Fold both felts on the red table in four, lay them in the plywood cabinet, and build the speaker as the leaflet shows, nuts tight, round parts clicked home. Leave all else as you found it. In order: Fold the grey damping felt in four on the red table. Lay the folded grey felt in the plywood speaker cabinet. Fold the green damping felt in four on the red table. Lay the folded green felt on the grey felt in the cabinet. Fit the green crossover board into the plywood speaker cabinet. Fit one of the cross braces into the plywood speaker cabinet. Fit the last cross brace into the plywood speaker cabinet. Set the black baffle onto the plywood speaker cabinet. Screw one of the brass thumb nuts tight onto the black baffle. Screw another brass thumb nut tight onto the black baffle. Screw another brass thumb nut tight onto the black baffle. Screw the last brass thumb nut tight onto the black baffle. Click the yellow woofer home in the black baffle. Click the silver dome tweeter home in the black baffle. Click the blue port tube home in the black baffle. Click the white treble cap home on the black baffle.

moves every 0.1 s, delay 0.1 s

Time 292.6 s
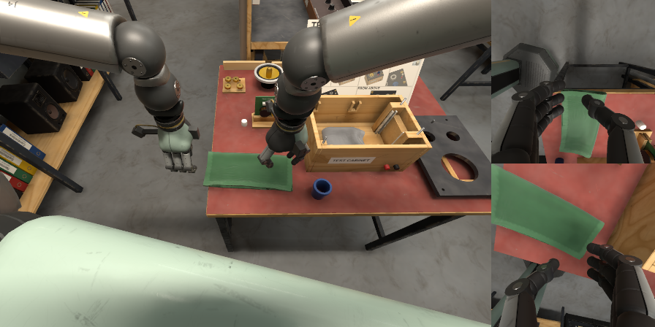C558 R524621327503600507591495540043t500469645i523530647m500530647r477530647e577506293 L460625331500600500506500600026t500523645i523479647m500478647r477479647e395526316

R499495501498518501500
R499495501498518502500
R500495501498518502500
R501496501498518501500
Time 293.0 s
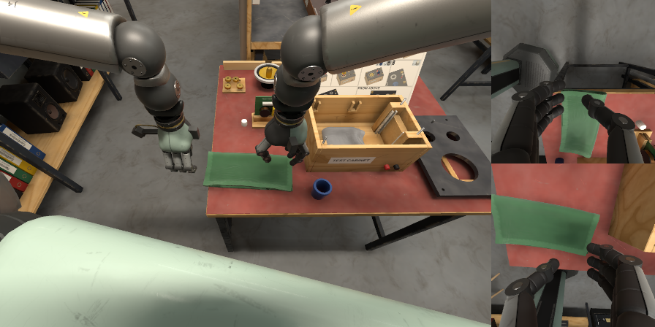C558 R523619328502600504599497514043t500469645i523530647m500530647r477530647e578507294 L460625331500600500507500600026t500523645i523479647m500478647r477479647e395526316

R501497501499517501500
R500498501499518501500
R500498501498518502500
R501498500499518501500
